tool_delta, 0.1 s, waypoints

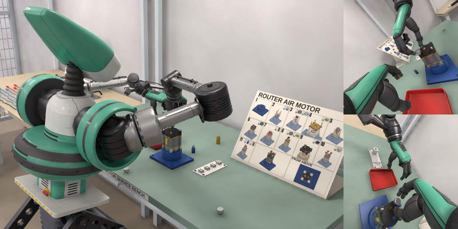R 6 562 1467, 1 100 -2, 16 2 99, 29, tips 15 25 124, 23 69 126, 7 69 125, -10 40 64, -22 39 59. L -22 601 1601, 32 94 -13, -86 34 38, 68, tips 15 -5 125, 24 -88 125, 6 -88 125, -10 -40 66, -22 -39 60. Base. Camera 722, 0 34 94, 100 -1 0

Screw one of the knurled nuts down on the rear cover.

R499502501500501454499t500500500i500500500m500500500r500500502l501500499 L499500500499500499501t500501500i500500500m500501500r500500500l500500500 B500500500
